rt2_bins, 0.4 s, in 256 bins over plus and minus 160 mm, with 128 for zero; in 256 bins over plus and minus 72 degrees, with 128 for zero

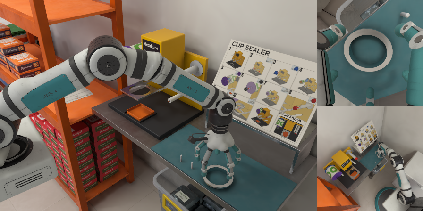R 680 -279 880, -2 -8 -100, 99 11 -3, 131, tips 0 -73 147, 70 -23 147, 43 59 147, -43 59 147, -70 -23 147. Base. Camera 56 -771 1619, 50 68 -53, 81 -59 0

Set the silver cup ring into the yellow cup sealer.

0 130 120 116 134 127 130 43 128 128 128 128 128 128 128 128 128 128 128 128 128 128 128 128 128 128
